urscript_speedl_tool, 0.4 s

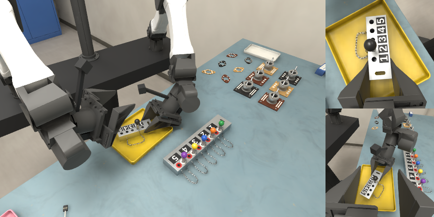R -92 372 434, 61 42 68, 74 0 -67, 75. L -38 543 499, -50 83 -24, -42 1 91, 40. Camera 565, 3 68 74, 100 -4 0

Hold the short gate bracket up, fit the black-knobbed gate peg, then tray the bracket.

speedl(in_tool([0.000, 0.000, 0.000, 0.00, 0.00, 0.00]), a=5) # right
rq_move(0) # right
speedl(in_tool([0.001, 0.002, 0.000, 0.00, 0.01, 0.00]), a=5) # left
rq_move(1) # left
